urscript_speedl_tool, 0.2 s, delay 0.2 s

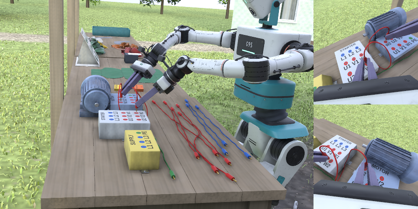R -124 430 1602, -58 71 -39, -56 0 83, 12. L -43 433 1451, -68 71 16, 24 0 97, 11. Base. Camera 1369, 2 29 96, 100 -7 0

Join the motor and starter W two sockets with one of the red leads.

speedl(in_tool([-0.021, 0.001, 0.021, 0.00, 0.00, 0.00]), a=5) # right
rq_move(255) # right
speedl(in_tool([-0.021, 0.000, 0.020, 0.00, 0.00, 0.00]), a=5) # left
rq_move(255) # left
set_base([0.000, 0.000, 0.00])
